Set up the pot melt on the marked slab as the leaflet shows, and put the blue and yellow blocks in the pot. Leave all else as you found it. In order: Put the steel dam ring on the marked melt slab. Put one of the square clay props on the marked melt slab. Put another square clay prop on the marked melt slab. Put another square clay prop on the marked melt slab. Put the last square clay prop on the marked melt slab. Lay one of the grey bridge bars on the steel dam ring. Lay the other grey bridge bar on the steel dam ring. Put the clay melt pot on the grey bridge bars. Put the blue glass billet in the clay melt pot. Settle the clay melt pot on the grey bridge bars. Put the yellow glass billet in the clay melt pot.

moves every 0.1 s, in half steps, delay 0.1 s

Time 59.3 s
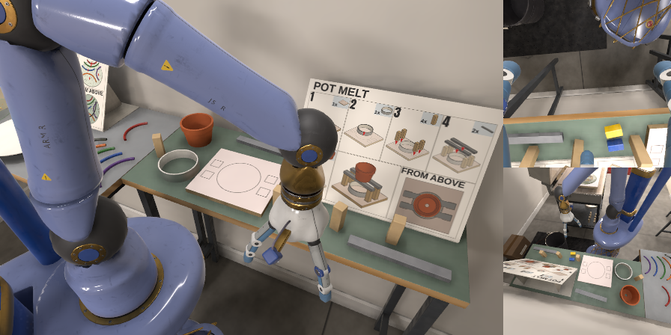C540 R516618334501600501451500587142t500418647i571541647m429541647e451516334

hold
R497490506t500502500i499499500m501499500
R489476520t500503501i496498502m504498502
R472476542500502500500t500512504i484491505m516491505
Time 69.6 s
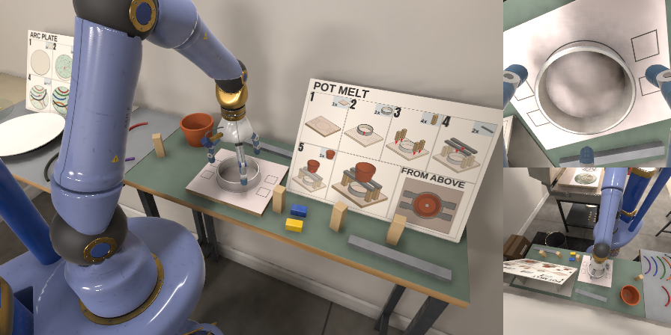C540 R486634419500600500475500597132t500425647i564536647m436537647e463524357

hold
R503500497t500503500i498499500m502499500
R506484497t500509500i493496500m507496500
R510466493t500512500i490495500m510495500
R525452477i491495499m509495499
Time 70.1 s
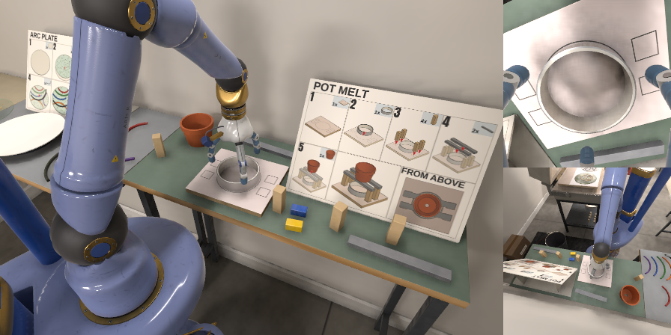C540 R487632418500600500475500597127t500429647i562536647m438536647e463523356

R541446462t500506500i491495500m509495500
R555456445499502501500t500504500i490494500m510494500
R566468433t500504499i489494500m511494500
R572482428t500506500i490494500m510494500
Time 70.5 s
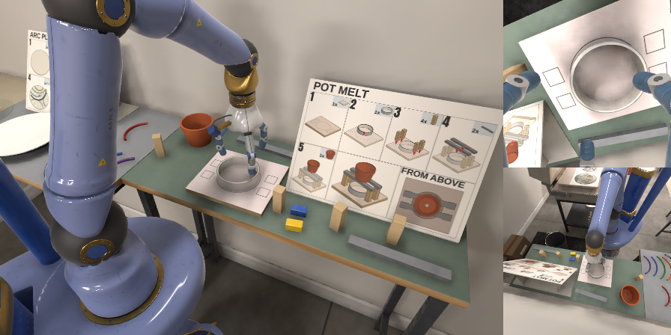C540 R494621411500600501475500597103t500439647i551529647m449529647e458520349

R572492428t500508500i490494500m510494500
R566506433499502499500t500509500i490494500m510494500
R558518445t500508500i490494500m510494500
R538528465t500508500i491495500m509495500
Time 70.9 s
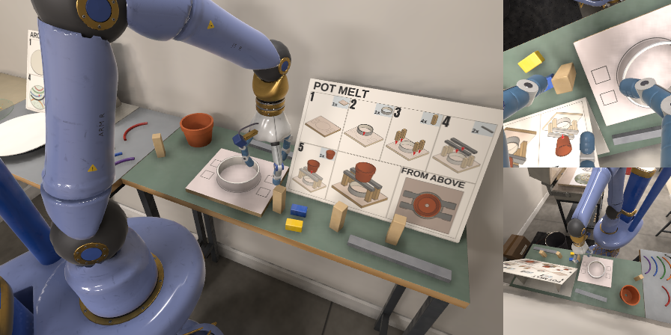C540 R509619395500600501476500597078t500447647i539522647m462522647e460519345

R517532486t500511500i495497500m504497500
R507522496t500512500i497498500m503498500
Rt500501500i498499500m502499500
Rt500507498i487493496m513493496
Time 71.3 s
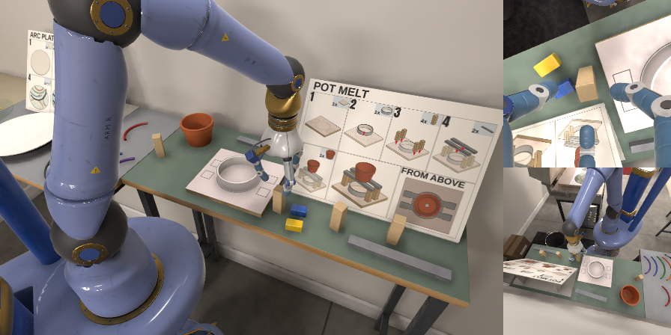C540 R514624390500600500476500597058t500460647i531518647m469518647e464521345

Rt500503500i499500500m501500500
R501506499t500507499i494497498m506497498
R501520499t500502501i506503502m495503502
R501534499i504502501m496502501
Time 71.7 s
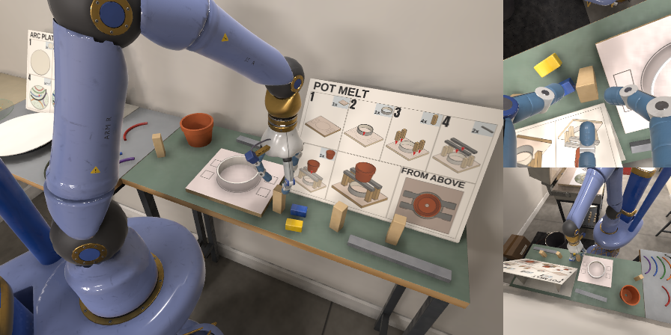C540 R514624390501600500476500597047t500465646i525515646m475515646e463521345

R503544500
R503544500
R503536500
R503524500
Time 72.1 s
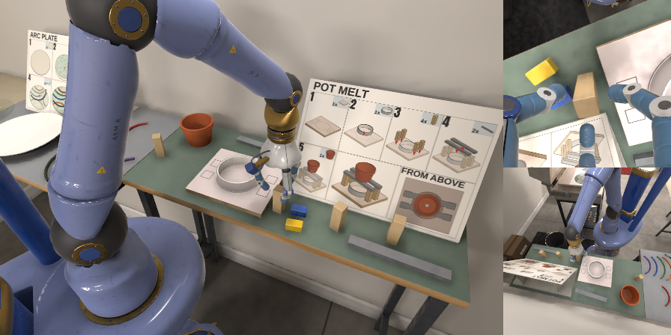C540 R513632390500600500476500597051t500466647i529517647m471517646e468523346

hold
hold
R504502499
hold
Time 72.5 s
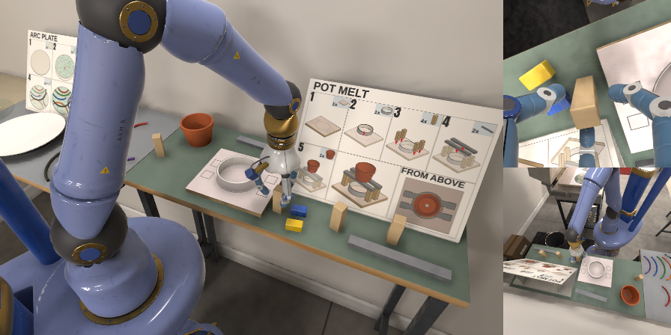C540 R513635390501600500476500597052t500466647i529517647m471517647e469523347

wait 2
Rt500506500i495497500m505497500
Rt500512500i490494500m509494500
Rt500513500i490494500m510494500
Rt500512500i490494500m510494500
Rt500502499i498499499m502499499
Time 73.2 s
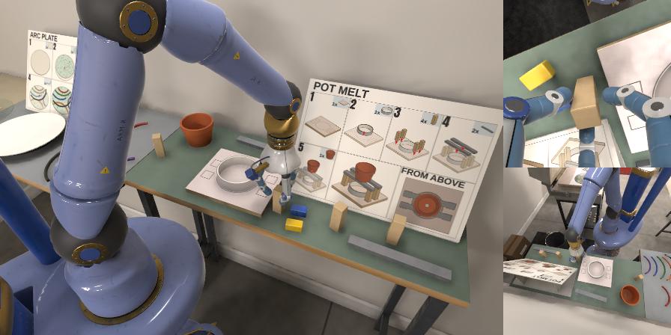C540 R513635390501600500476500597034t500476647i521512647m478513647e469523347

Rt500502497i496497497m504498497
R503504500t500504496i493496495m506497495
Ri494496496
R504496499t500508498i492495497m508496498
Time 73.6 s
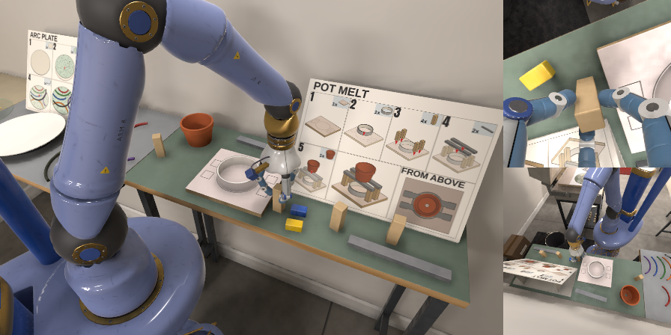C540 R513635390501600500476500597027t500478646i518510645m481511645e469523347

R504482499m507496498
R497470508m507495498
R486462523500496503500i491495496m508494496
R475464540500492503500t500508497i491494496
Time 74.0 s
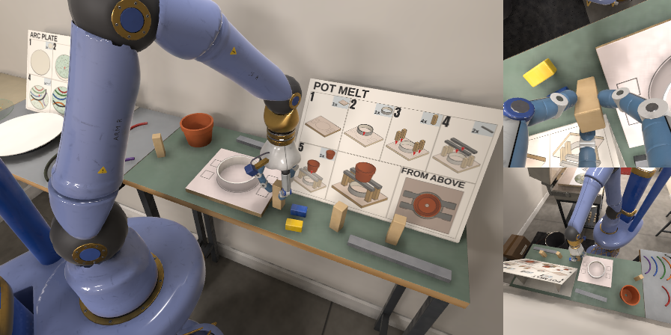C540 R513631391501600500476500597026t500479646i518511646m482511646e467522346

R465476552501486501500
R466492548500486500500
R477510531500492500500
R490516516501496501500
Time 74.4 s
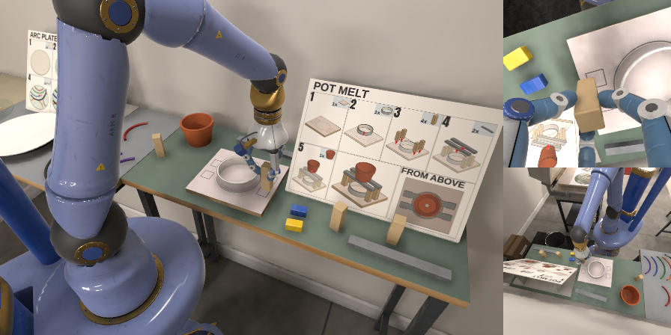C540 R505625401500600500468500595026t500479646i518511646m482510646e463521348

hold
hold
hold
R504514496
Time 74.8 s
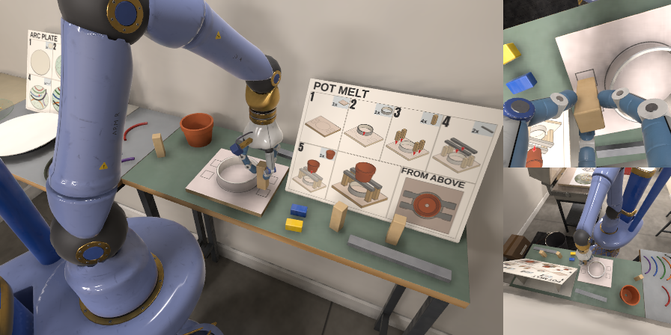C540 R504627403500600500466500594026t500479646i518511646m482510646e463521349

R504526496
R504526496
R503520497
hold
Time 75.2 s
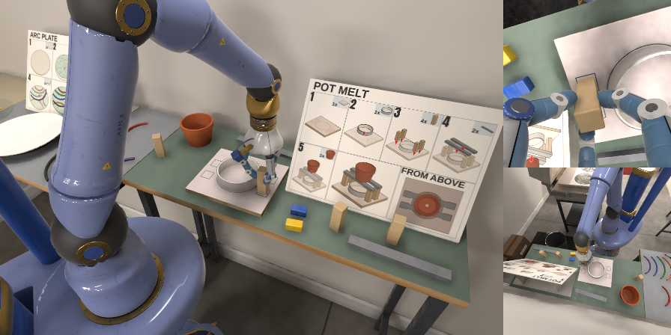C540 R504631402500600500466500594026t500479646i518511646m482510646e465522350

R503504500
hold
hold
R504506499t500504498i496497498m504497498
Rt500501500i499500500m501500500
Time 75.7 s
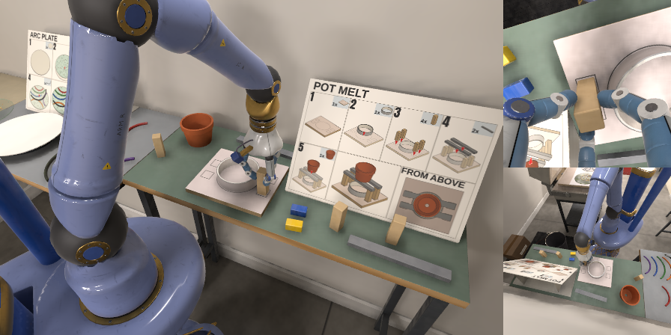C540 R504632402500600500466500594026t500479646i518510646m482510645e466522350

Rt500499500i501501500m499501500
R503506500t500499500i502501500m499501500
Rt500498500i502501500m498501500
R503502500t500497500i503501500m497501500
R504486499t500490500i508504501m492505501
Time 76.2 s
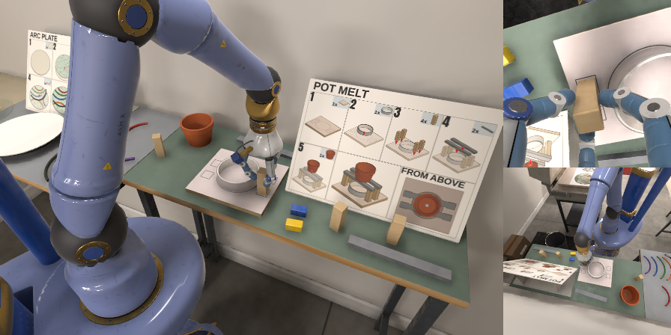C540 R504632402500600500466500594030t500477647i520511646m480511645e466523350

R507470499t500490500i509505501m492505501
R514450494m493504501
R527440487
R555448473m498501500
